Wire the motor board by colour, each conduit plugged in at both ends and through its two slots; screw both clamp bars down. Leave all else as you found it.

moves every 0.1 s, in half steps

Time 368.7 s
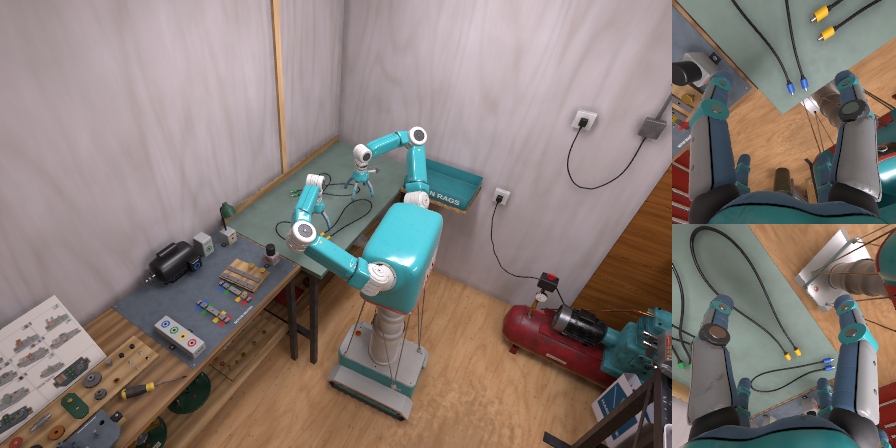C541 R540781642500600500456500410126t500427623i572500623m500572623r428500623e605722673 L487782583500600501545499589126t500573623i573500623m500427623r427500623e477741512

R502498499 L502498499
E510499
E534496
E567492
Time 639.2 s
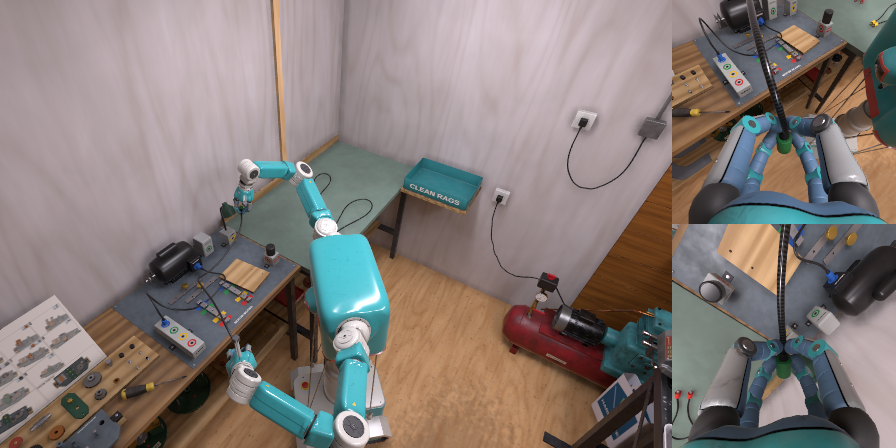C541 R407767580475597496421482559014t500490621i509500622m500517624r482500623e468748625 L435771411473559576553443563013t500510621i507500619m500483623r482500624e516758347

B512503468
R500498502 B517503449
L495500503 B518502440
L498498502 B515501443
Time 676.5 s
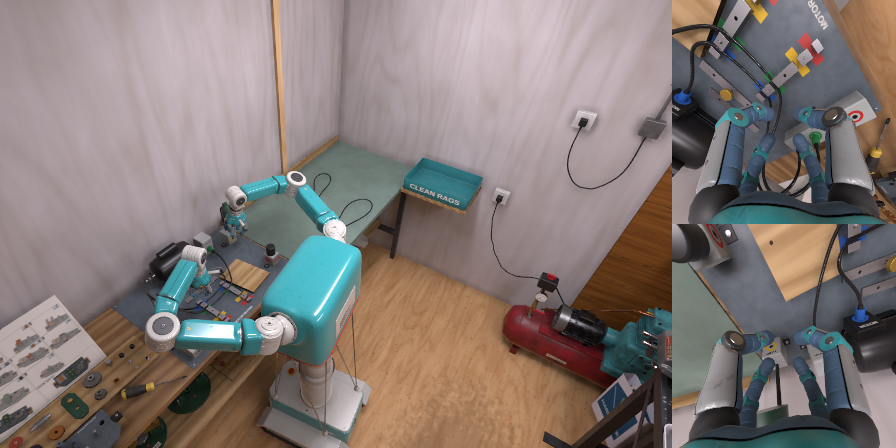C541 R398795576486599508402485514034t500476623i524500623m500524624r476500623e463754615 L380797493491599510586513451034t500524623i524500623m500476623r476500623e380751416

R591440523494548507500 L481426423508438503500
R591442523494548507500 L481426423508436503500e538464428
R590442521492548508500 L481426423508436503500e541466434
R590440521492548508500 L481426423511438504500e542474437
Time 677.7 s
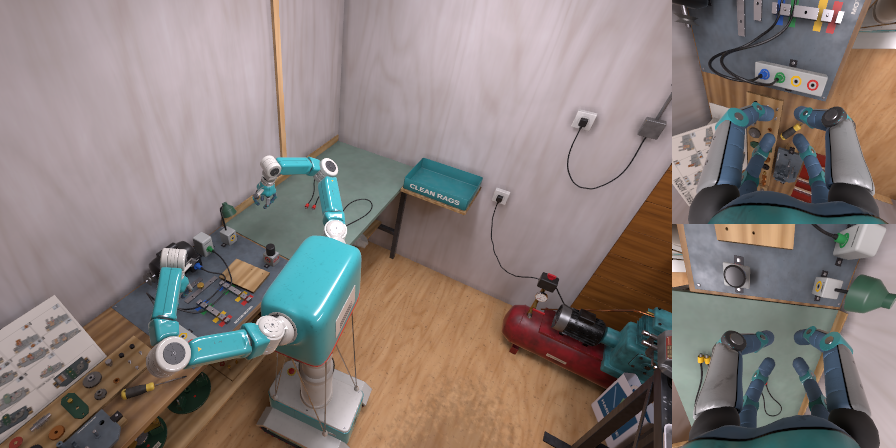C541 R429767596478597511465482592034t500476623i524500623m500524624r476500623e498742626 L371768462477597510591518537034t500524623i524500623m500476623r476500623e396741390

R498496501501502502500 L504496500
R502496499
hold
hold
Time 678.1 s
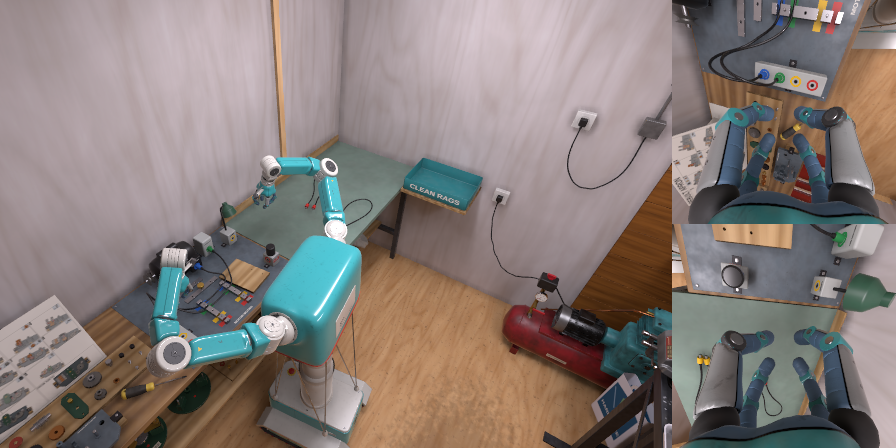C541 R429767596477597512466481592034t500476623i524500623m500524624r476500623e497742626 L372767462477597510591518537034t500524623i524500623m500476623r476500623e396741390

B499500501
B492500509
B480500525
L508494494 B467499542
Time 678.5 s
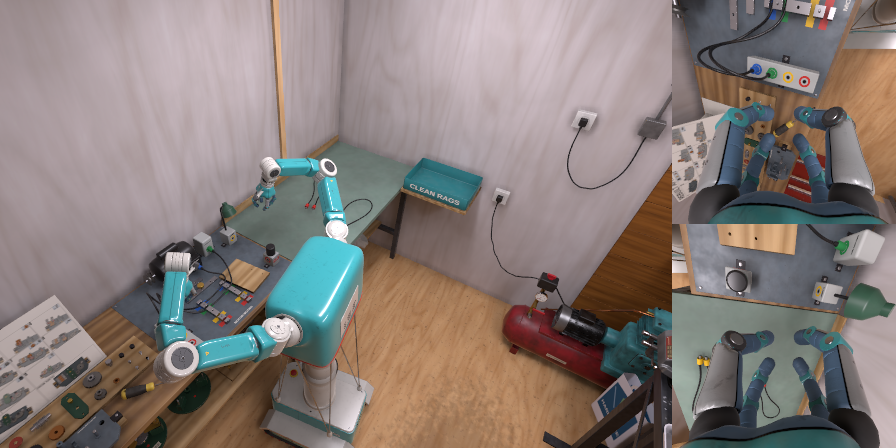C541 R429767591477597510462481590034t500476623i524500623m500524624r476500623e497742625 L378768455477597509589518541034t500524623i524500623m500476623r476500623e403741386

R509494494 L510494494 B456500555
R503496497 L505496496 B450501564
B448501572
R498500499 L499500498 B451502577
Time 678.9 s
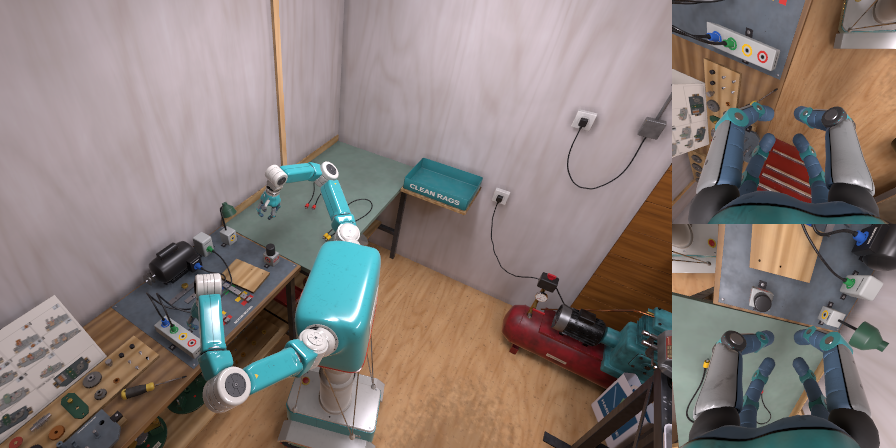C541 R436767574475597507449481584034t500476623i524500623m500524624r476500623e497742618 L406767432475597506582518554034t500524623i524500623m500476623r476500623e439741368

B457503572
L498498502 B467504565
B481505553
B493505533
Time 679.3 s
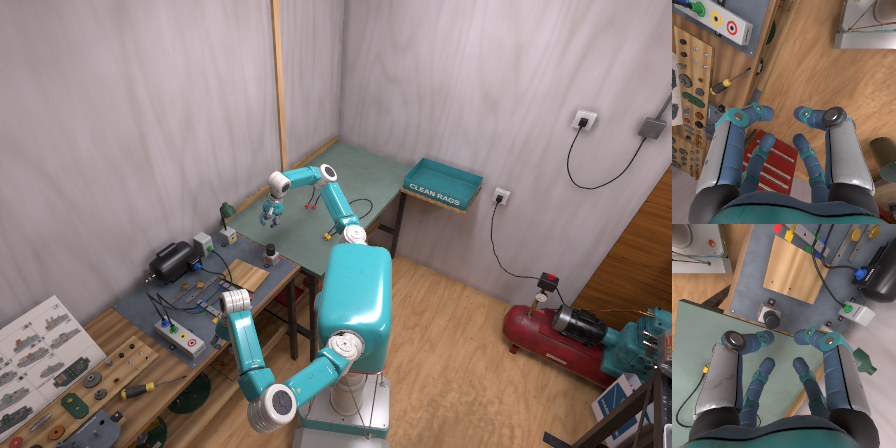C541 R439767563474597504440481578034t500476623i524500623m500524624r476500623e495742612 L424767418474597503576518562034t500524623i524500623m500476623r476500623e468741356

R496500500 L494500501 B494505507
R501498508 L497498506 B488505482
B481504469
R512494498 L510494499 B475503462
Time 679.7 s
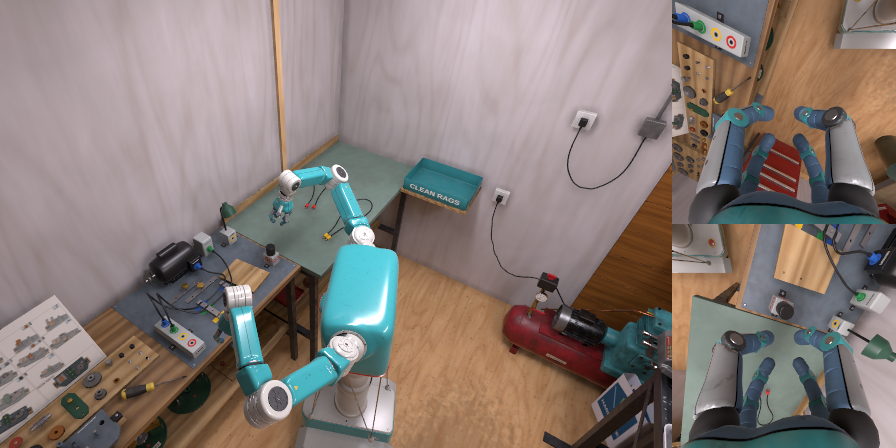C541 R453767568475597506446481582034t500476623i524500623m500524624r476500623e509742612 L427767424475597505581518556034t500524623i524500623m500476623r476500623e466741359

L500498500 B471501452
B468500443
R501498502 B465499434
R504496499 B464497428
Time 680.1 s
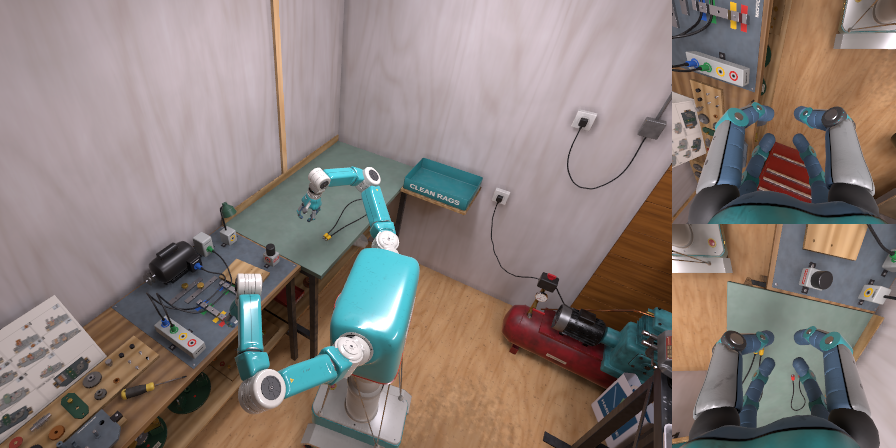C541 R483767575476597510461481590034t500476623i524500623m500524624r476500623e545742610 L433767438476597509589518542034t500524623i524500623m500476623r476500623e461741367

L500498500 B465496424
R501498502 B468495421
B472494423
B476493428
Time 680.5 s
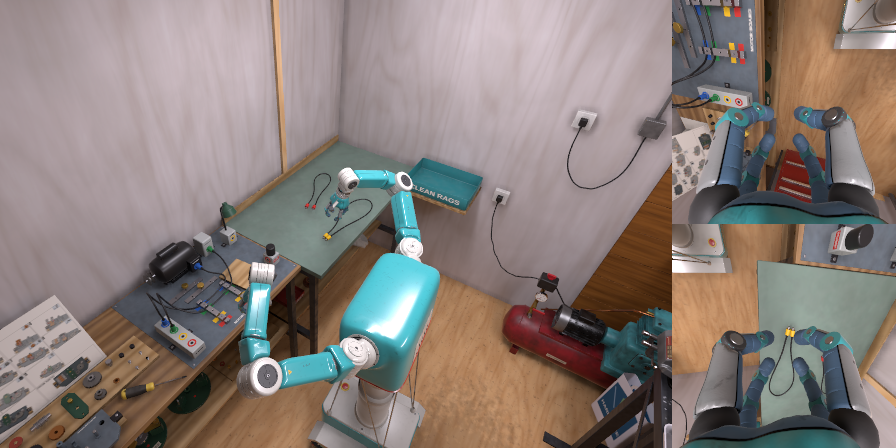C541 R512767578478597514475481595034t500476623i524500623m500524624r476500623e579742602 L441767450478597512594518528034t500524623i524500623m500476623r476500623e458741375

B482492436
B488491449
R497500502
R494498499 L499500498
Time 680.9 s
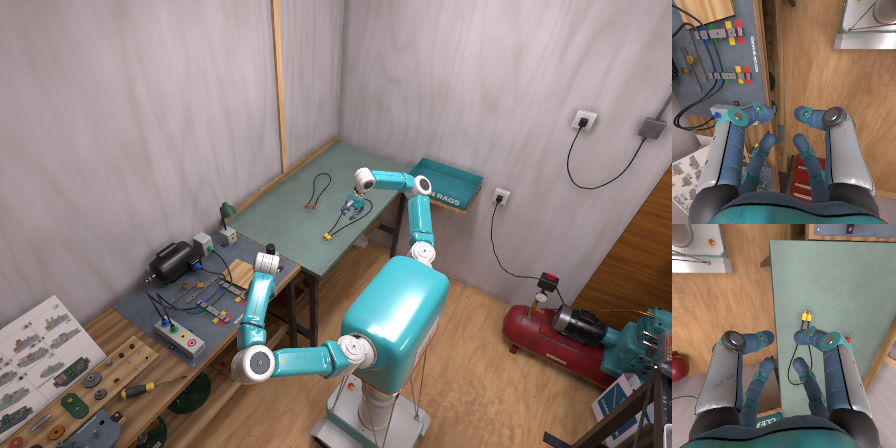C541 R526767580480597516485481597034t500476623i524500623m500524624r476500623e599742596 L443767461479597515597518518034t500524623i524500623m500476623r476500623e452741385

hold
R499496496 L503496493
L505494494
hold
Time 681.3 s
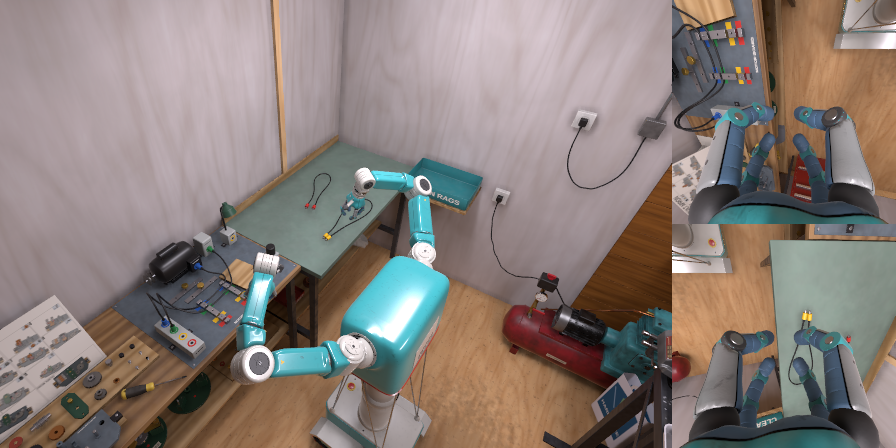C541 R526767580480597516485481597034t500476623i524500623m500524624r476500623e599742596 L443767460479597515597518518034t500524623i524500623m500476623r476500623e452741385

hold
hold
hold
B501500498
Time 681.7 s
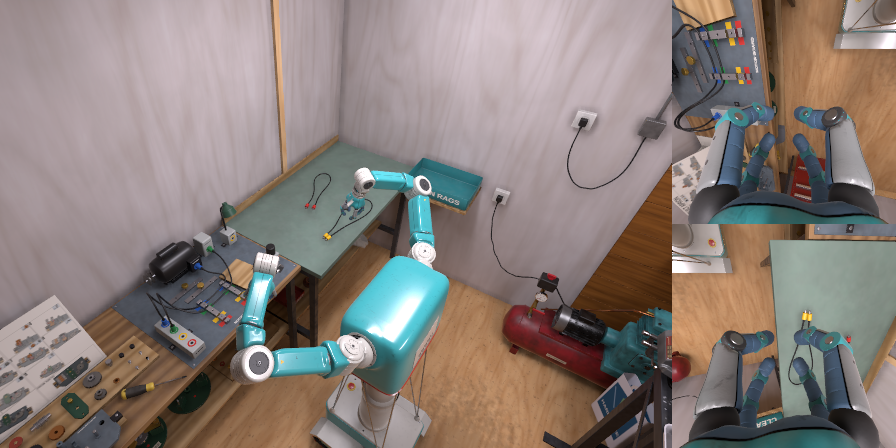C541 R526767580480597516485481597034t500476623i524500623m500524624r476500623e599742596 L443767460479597515597518518034t500524623i524500623m500476623r476500623e452741385

B505500488
B511500471
B517499458
R501500504 L499500506 B521498453
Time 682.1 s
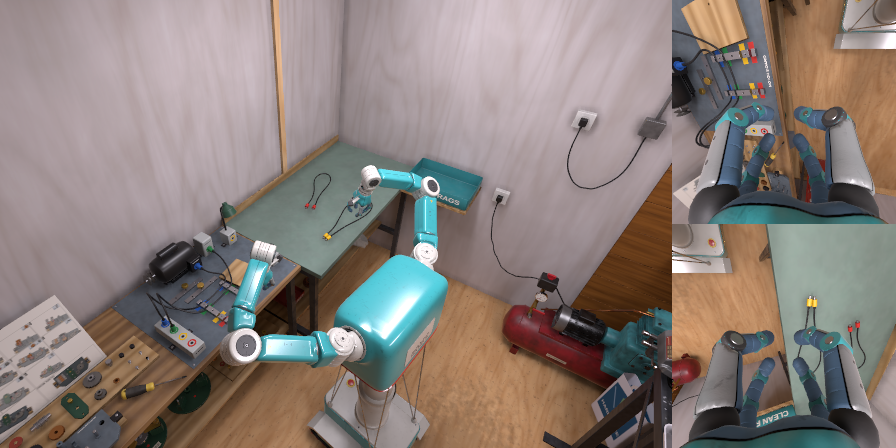C541 R534767585481597518494481598034t500476623i524500623m500524624r476500623e608742594 L440767474481597517598518509034t500524623i524500623m500476623r476500623e442741398

B521497455
B517496467
R500498497 L500496497 B511494484
R500496494 L501494493 B507493497
